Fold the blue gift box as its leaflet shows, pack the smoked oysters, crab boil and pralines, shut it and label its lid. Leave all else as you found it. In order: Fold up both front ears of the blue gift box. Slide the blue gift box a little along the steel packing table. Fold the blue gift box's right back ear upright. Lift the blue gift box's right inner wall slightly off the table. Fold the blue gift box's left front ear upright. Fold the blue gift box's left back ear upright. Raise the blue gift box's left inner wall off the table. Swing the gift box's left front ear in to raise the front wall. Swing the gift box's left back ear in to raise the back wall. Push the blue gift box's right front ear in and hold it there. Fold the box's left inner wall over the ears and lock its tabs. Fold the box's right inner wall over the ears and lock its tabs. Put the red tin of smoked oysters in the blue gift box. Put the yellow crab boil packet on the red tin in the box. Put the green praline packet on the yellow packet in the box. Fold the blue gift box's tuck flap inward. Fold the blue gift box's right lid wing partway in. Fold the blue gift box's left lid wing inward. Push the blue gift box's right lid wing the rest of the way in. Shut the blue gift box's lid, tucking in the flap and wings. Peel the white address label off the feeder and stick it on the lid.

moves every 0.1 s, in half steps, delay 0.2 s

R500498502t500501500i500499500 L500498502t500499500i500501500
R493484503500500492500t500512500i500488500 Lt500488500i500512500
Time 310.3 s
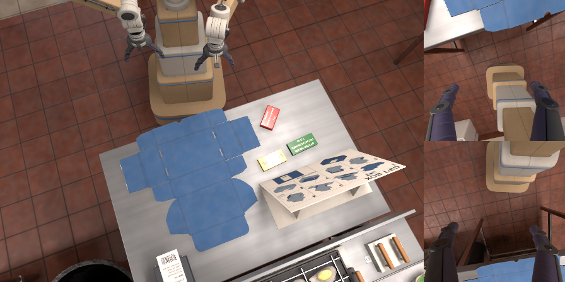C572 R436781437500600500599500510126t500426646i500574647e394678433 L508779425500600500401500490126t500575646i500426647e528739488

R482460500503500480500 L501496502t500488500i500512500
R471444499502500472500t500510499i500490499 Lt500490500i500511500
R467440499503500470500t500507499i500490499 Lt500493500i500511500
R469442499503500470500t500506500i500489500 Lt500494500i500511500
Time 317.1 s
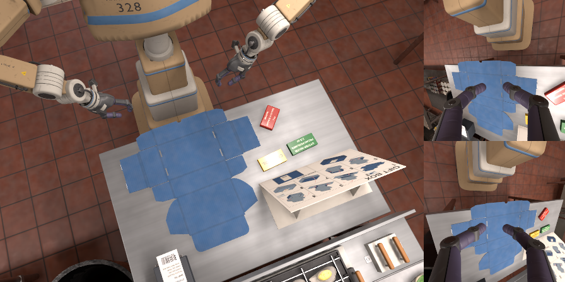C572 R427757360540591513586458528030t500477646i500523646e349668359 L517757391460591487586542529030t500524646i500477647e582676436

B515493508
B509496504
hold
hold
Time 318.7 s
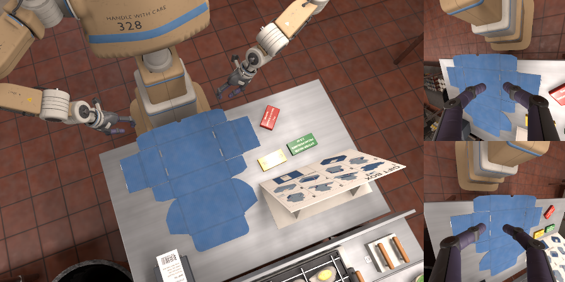C572 R428768353540591514585458530030t500477646i500523646e349687349 L518768385460591486585542531030t500524646i500477647e582693433

R499542504e500562502 L499544504e498560500
R499538504e500558500 L500540502e498556500
R500542502e502560500 L500542502e498558500
R500544502e502560500 L500542502e498558500
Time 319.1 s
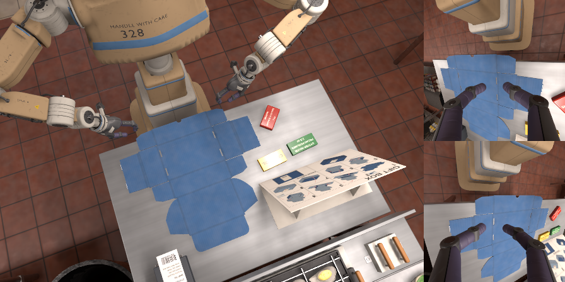C572 R428777353540591514585458530030t500477646i500523646e348699350 L518777385460591486585542531030t500524646i500477647e581705434

R500540502e502556500 L500540502e499554498
R499544504e502562500 L500544502e497558497
R500542502e502562500 L498542501e497558497
R500540502e502560500 L498540501e497556497
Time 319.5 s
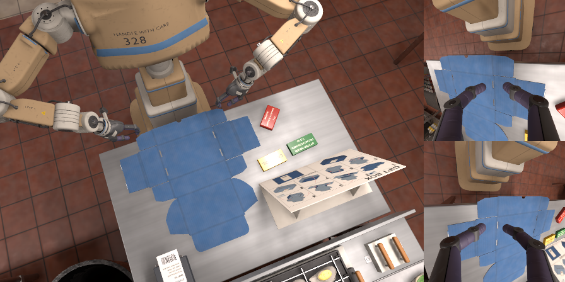C572 R428786353540591514585458531030t500477646i500523646e348712350 L518787385460591486585542531030t500524646i500477647e581717434

R500538502e502560500 L500538502e498556500
R500532502e502558500 L500532502e498554500
R500522502e502548500 L500522502e499546498
Re504532501 Le497530497
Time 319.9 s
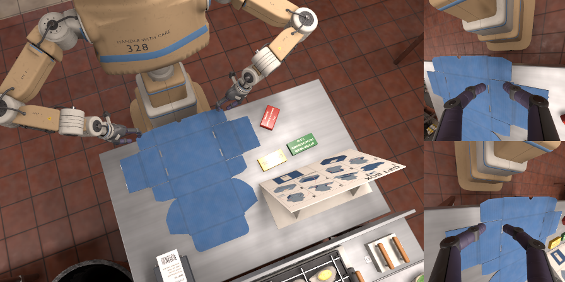C572 R428795353540591514585458531030t500477646i500523646e348724351 L518795385460591486585542531030t500524646i500477647e581729434

hold
hold
hold
hold
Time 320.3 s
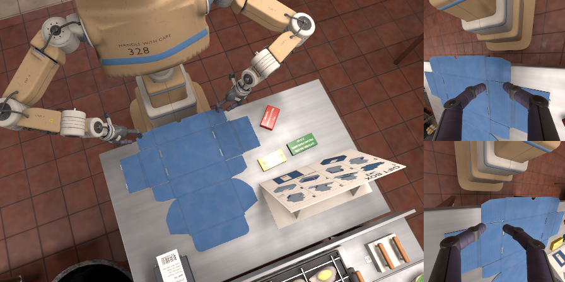C572 R428796353540591514585458531030t500477646i500523646e348728351 L518796385460591486585542531030t500524646i500477647e580732434

R503522503 L501520504
R505544503500498500500 L504542507e500514508
R505554503 L506554508
R506548501 L504550507
R506546501 L501544506
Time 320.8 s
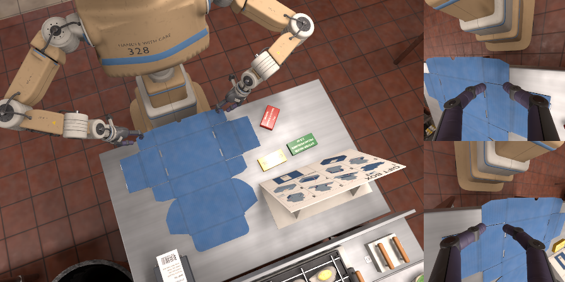C572 R429802353540591515585458531030t500477646i500523646e349732351 L518802386460591486585542531030t500524646i500477647e580735435

R503538503 L499536504
R500520502 L500522502
L500508502
Rt500497501
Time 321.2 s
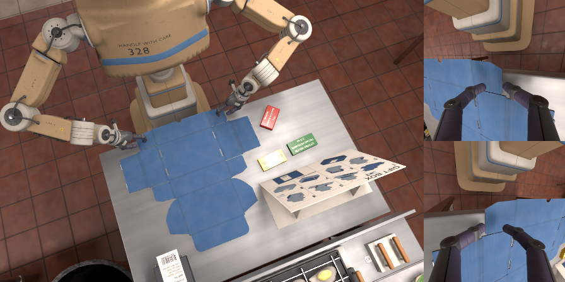C572 R430811353540591515585458531027t500479645i500523646e350736352 L519810386460591486585542531027t500521645i500477647e580738437

Rt500496502 Lt500505502
R503502505t500495502 L494502501t500506502
R517502508t500494502 L482502496t500507503
R528500513 L471500491t500507503
R524492512t500493503 L475492492t500508503
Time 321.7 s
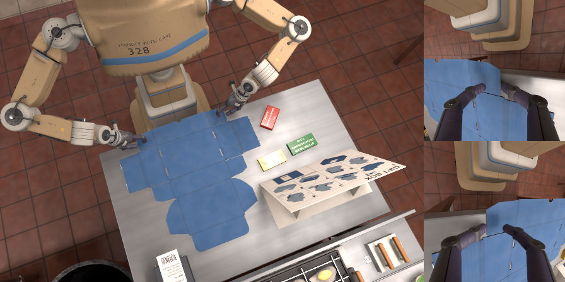C572 R430811353539591514585458531026t500480645i500523646e352737351 L519811386461591486585542531026t500520645i500477647e579739436

R517484508 L481486495
R511478507 L486480497
R509472506t500502500 L490474500t500499500
R509462506t500505499 L488462499t500496499
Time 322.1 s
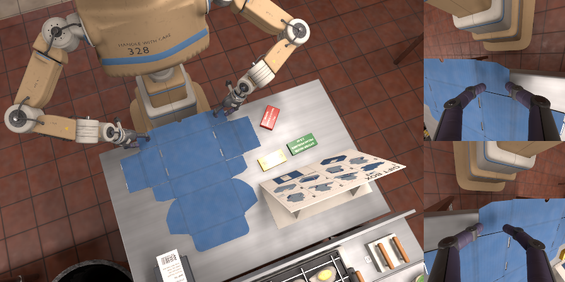C572 R433809354539591514586459531036t500470648i500523646e354736350 L515809384461591486585541532036t500530648i500477647e578738432

R512456509t500507499 L486456499t500493499
R516456510t500509498 L481454495t500491498e499472479
R522458511t500510498 L477458493t500489498e498466475
R530460513t500511497 L467460490t500488498e491472467
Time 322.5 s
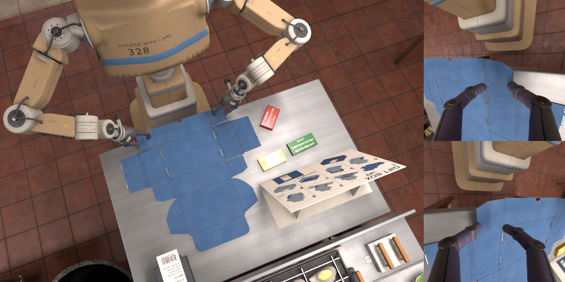C572 R435802355539591514585459531037t500469648i500523646e356733348 L513802384461591486585541532038t500532648i500477647e578734430

R528470513t500512497e526476484 L469470491t500487498e492476472
R498488501e493474496 L500488502t500487497e507478504
R460510487t500509498 L536510514t500488497e523490540
R446534483t500501500 L551534520t500497499e524510555
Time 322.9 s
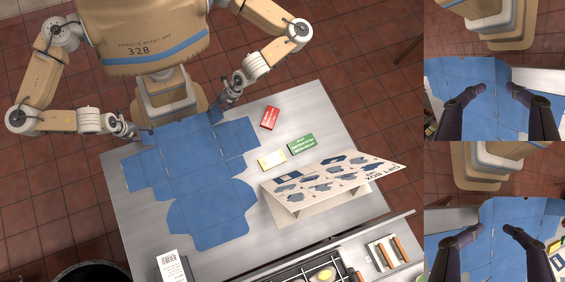C572 R438795356539591514585459531027t500479645i500523646e359728346 L510795383461591486586541531027t500521646i500477647e578728426

R456552488t500496501 L541552520t500504501e516524547
R481556495t500495501 L516556510t500506502e503526521
R501552502t500496501 L498552501t500505501
R517526508 L483526494
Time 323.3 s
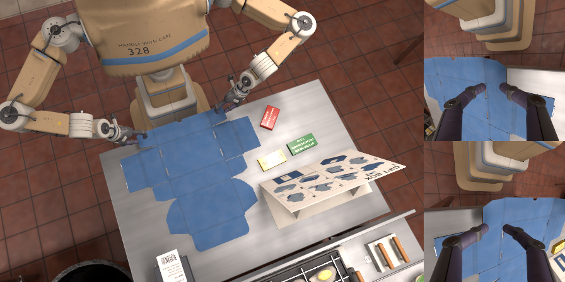C572 R430803353540591515585458531027t500479645i500523646e351731350 L518803386460591486585542531026t500520645i500477647e581732435

R524502512 L475502492
R532476514 L465476490
R537460517 L460460489
R539460517 L458460486
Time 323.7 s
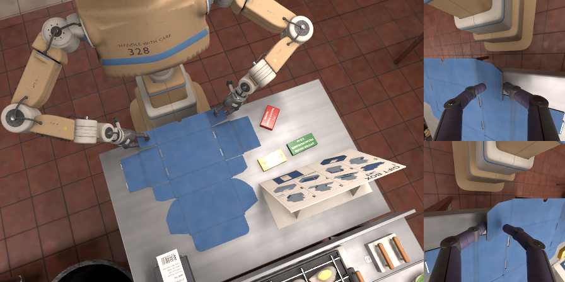C572 R434808354540591515585458531030t500477646i500523646e355734349 L514808384460591486585542531030t500524646i500477647e579734431

R541468518 L458470486
R543476518 L456476486
R547480519 L454480485
R547488519 L450486484
